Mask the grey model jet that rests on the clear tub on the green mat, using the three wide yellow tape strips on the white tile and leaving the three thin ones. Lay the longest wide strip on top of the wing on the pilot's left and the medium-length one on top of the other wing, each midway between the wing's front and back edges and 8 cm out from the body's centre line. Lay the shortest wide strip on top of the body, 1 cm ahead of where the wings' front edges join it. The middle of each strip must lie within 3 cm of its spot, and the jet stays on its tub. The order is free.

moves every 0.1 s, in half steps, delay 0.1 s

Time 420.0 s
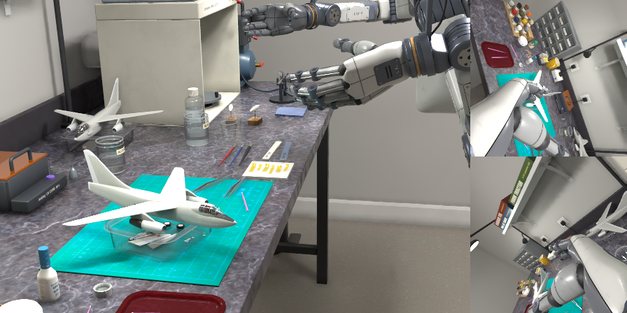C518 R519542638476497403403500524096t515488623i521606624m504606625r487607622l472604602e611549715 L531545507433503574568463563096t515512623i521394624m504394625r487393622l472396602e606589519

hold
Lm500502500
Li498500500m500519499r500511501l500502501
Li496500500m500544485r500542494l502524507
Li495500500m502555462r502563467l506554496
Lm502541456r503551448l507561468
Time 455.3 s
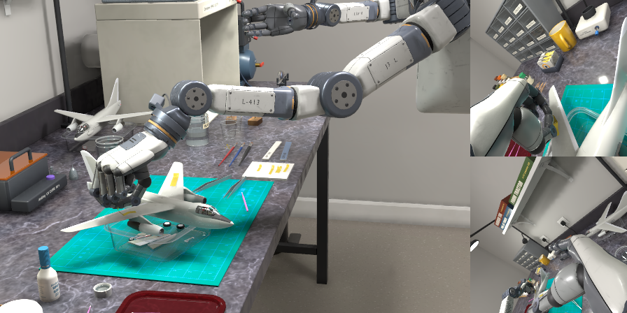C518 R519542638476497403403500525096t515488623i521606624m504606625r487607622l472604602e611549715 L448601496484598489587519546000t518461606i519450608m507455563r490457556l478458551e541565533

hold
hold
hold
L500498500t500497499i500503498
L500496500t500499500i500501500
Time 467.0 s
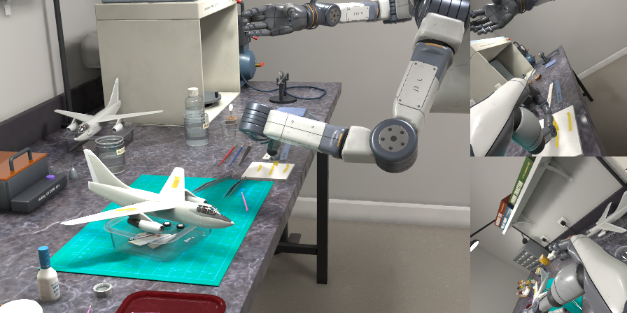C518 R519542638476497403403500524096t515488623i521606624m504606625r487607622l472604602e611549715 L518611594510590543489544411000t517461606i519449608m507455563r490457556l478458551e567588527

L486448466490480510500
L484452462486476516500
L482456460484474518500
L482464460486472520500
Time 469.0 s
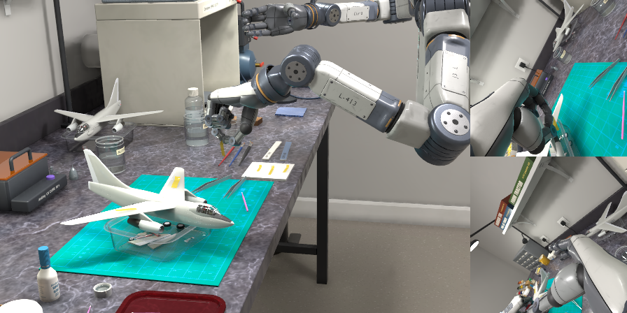C518 R519542638475497403403500525096t515488623i521606624m504606625r487607622l472604602e611549715 L488586536461592496571527435000t517461606i519449608m507455563r490457556l478458551e583578508

L466502446512482470500
L468504450512484470500
L468504448510484470500
L468508446508484470500
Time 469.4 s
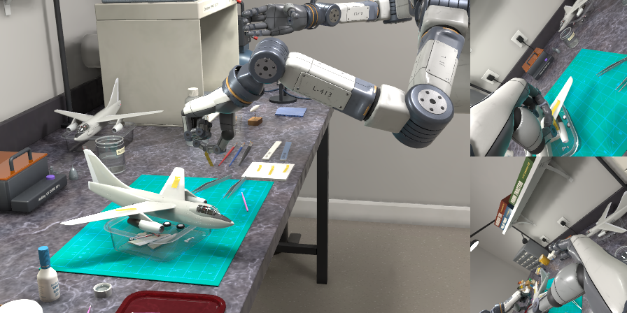C518 R519542638475497403403500525096t515488623i521606624m504606625r487607622l472604602e611549715 L481588523487599502585512449000t517461606i519449608m507455563r490457556l478458551e569566506

L464510444508482470500
L464512444506484472500
L466514446504486474500
L472516452502490482500
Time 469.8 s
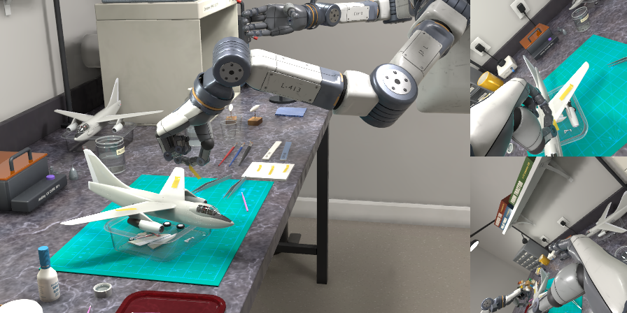C518 R519542638475497403403500525096t515488623i521606624m504606625r487607622l472604602e611549715 L476590512506600506591497458000t517461606i519449608m507455563r490457556l478458551e558561509

L478516464500494492500
L486512476498498498500
L492506488
hold
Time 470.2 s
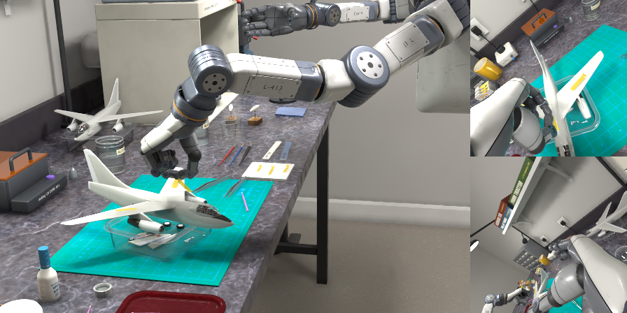C518 R519542638475497403403500525096t515488623i521606624m504606625r487607622l472604602e611549715 L473593506512599508592492462000t517461606i519449608m507455563r490457556l478458551e547553516

hold
hold
L500510498
L502522498
L502524498
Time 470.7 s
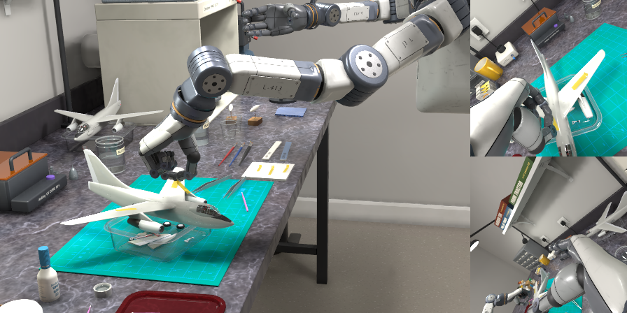C518 R519542638476497403403500524096t515488623i521606624m504606625r487607622l472604602e611549715 L472595505512599507592492462000t517461606i519449608m507455563r490457556l478458551e548554516

L500518500
L496514502
L494514502
L496512502
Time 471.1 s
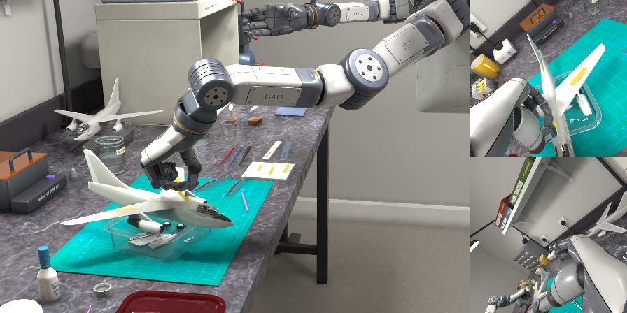C518 R519542638476497403403500524096t515488623i521606624m504606625r487607622l472604602e611549715 L472598505512599507592492462000t518461606i519449608m507455563r490457556l478458551e547555517

L496512502
hold
hold
hold
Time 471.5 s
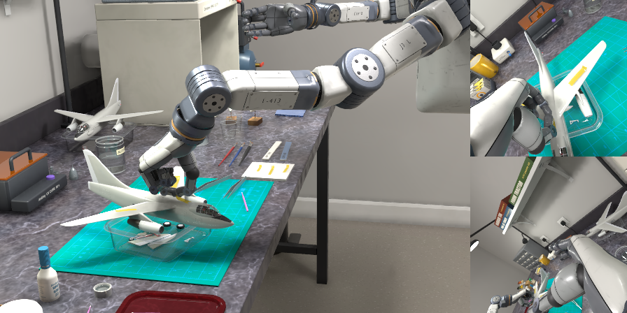C518 R519542638476497403403500524096t515488623i521606624m504606625r487607622l472604602e611549715 L471600506512599507592492462000t517461606i519449608m507455563r490457556l478458551e547555517

Lt500498499i500502499
L500496498t500499500i500501500
L500494498t500502500i500498500
L500492500t500512500i498486500m500502503r500502504l500500502
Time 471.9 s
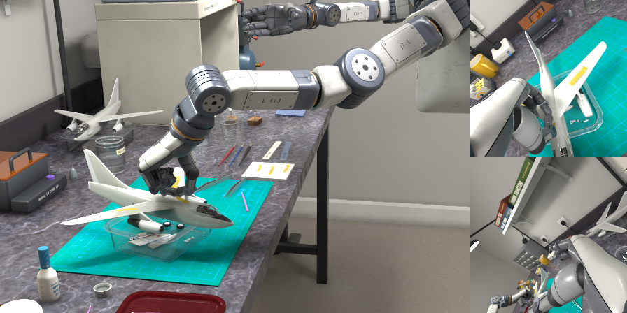C518 R519542638476497403403500524096t515488623i521606624m504606625r487607622l472604602e611549715 L471600505512599507592492462000t517461606i519449608m507455563r490457556l478458551e547554517

L500490500t499518501i497479500m500501503l500501503
L500486500t500513501i498482500m500502508r500502507l501502506
L502480500t500508501m499501507
L502472500t500502500m499500506r500501504l500500503
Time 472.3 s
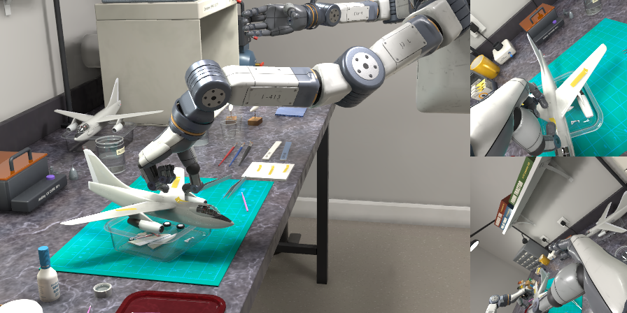C518 R519542638476497403403500524096t515488623i521606624m504606625r487607622l472604602e611549715 L471597505512599507592492462019t517477607i517429608m507457569r490459562l479460556e547554517

L508456504498500506500m500499503l500500502
L516444506494500512500m500499502r500500502l500500502
L524446508490500520500
L526452510488500528500r500500502
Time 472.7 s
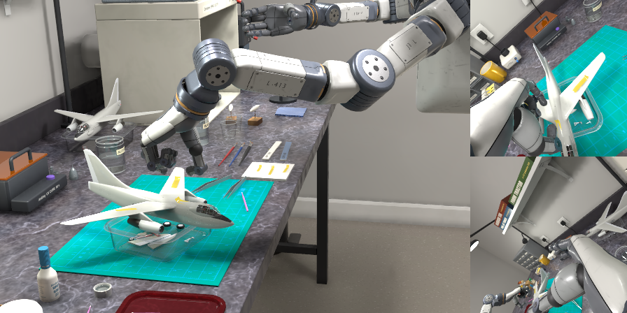C518 R519542638476497403403500524096t515488623i521606624m504606625r487607622l472604602e611549715 L473589506507600505592495462021t517478607i517428608m506456573r490460564l479460558e551555513

L526462512488500530500
L524464512488500532500
L526468512488500532500
L528470512486500530500
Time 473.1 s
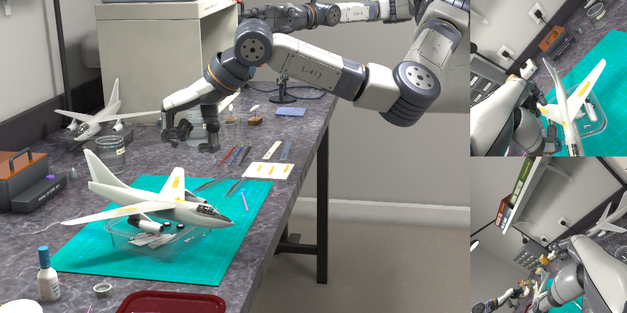C518 R519542638476497403403500524096t515488623i521606624m504606625r487607622l472604602e611549715 L477579508485599495592512462021t517478607i517427608m506456574r490460566l479460559e567559503

L528470512486500530500
L528468512486500530500
L532466512488498526500
L532464512490498522500
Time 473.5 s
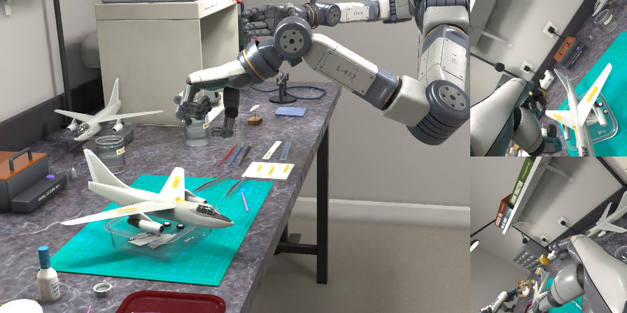C518 R519542638476497403403500524096t515488623i521606624m504606625r487607622l472604602e611549715 L483571511459590483586531459021t517478607i517427608m506456574r490460566l479460559e581570503

L524468510492500514500
L516474506496500506500
L508486502
hold
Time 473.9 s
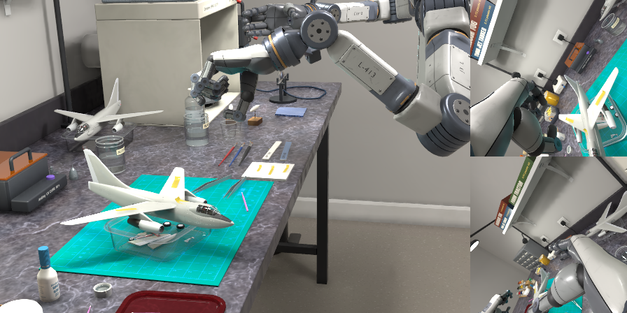C518 R519542638476497403403500524096t515488623i521606624m504606625r487607622l472604602e611549715 L488564512451585479583537458021t517478607i517427608m506456574r490460566l479460559e583572504

hold
hold
hold
hold
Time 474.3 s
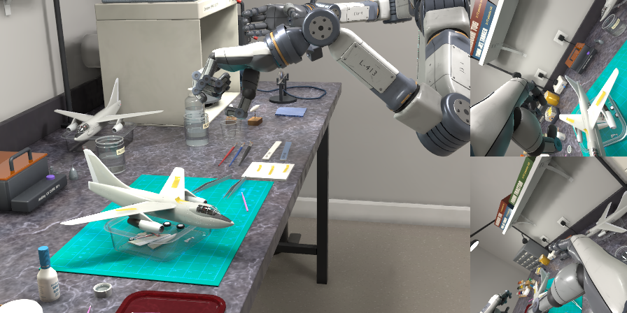C518 R519542638476497403403500524096t515488623i521606624m504606625r487607622l472604602e611549715 L488564513452585479583537458021t517478607i517427608m506456574r490460566l479460559e583572504

hold
hold
hold
hold
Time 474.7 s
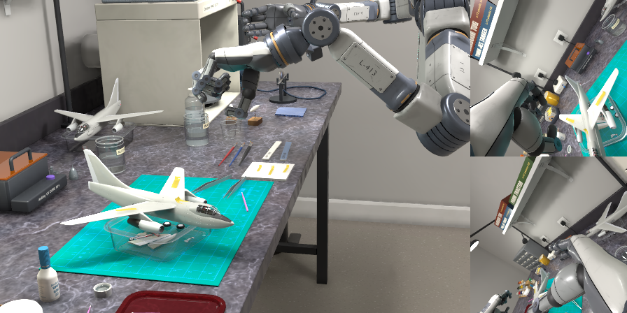C518 R519542638476497403403500525096t515488623i521606624m504606625r487607622l472604602e611549715 L488564513452585479583537458021t517478607i517427608m506456574r490460566l479460559e583572504

done
